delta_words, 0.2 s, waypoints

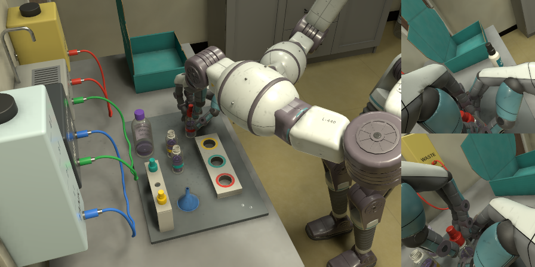R -41 836 975, -62 50 -61, -70 0 71, 25, tips 21 34 154, 30 80 155, 6 79 154. L -42 794 973, -1 100 -1, 53 0 -85, 14, tips 22 -38 153, 30 -72 154, 6 -72 154. Base. Camera 901, -1 67 74, 100 2 0

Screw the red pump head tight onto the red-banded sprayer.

R left 1 down 1 away 2 ccw 6 close 15t502534489i500481494m501488495 L left 1 down 2 near 2 tipaway 1 cw 19 close 13t499493498i500504498m500504498 B500500500
